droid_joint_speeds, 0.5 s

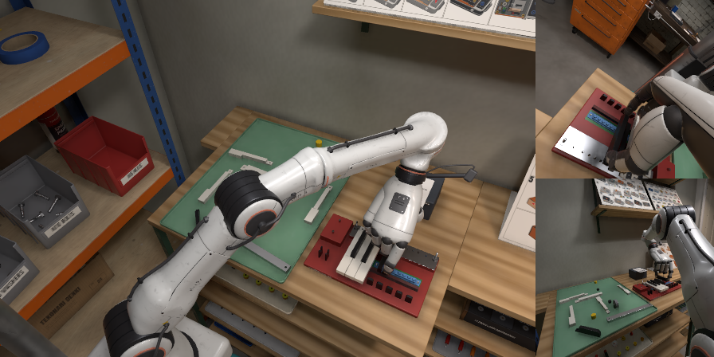R joints 34 44 55 -71 140 95, 512 -399 957, 6 -1 -100, -99 8 -6, 54, tips 22 16 176, 21 118 178, 9 63 89, -15 61 79, -31 60 72. Torso joints 443. Base. Camera -86 -450 1801, 58 38 -71, 47 -88 -9

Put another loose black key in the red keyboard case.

[0.01, 0.04, -0.03, 0.00, -0.01, -0.02, 0.72, 0.000, 0.000, 0.000, 0.000, 0.000, 0.000, 0.000, 0.000, 0.000, 0.000, 0.000, 0.000, 0.000, 0.000, 0.000, 0.000, 0.000, 0.000, 0.000]
